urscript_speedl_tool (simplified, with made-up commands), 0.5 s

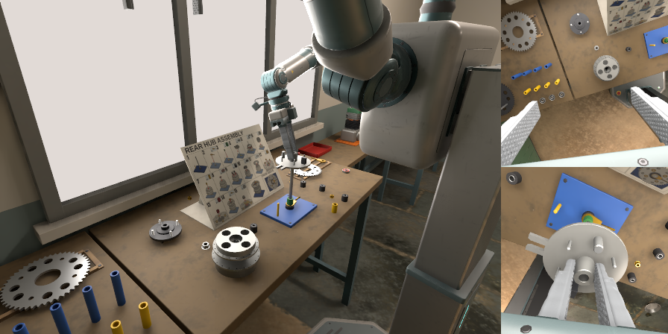R 150 350 922, 28 95 -14, 44 1 90, 27. L -163 -70 615, 0 100 0, 78 0 63, 128. Base. Camera 579, 0 40 92, 100 -1 0

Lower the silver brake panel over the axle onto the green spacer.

right: speedl(in_tool([0.049, 0.000, 0.149, 0.01, 0.00, 0.00]), a=5)
right: rq_move(254)
left: speedl(in_tool([0.000, -0.001, 0.000, 0.00, 0.00, 0.00]), a=5)
left: rq_move(0)
set_base([0.000, 0.000, 0.000])
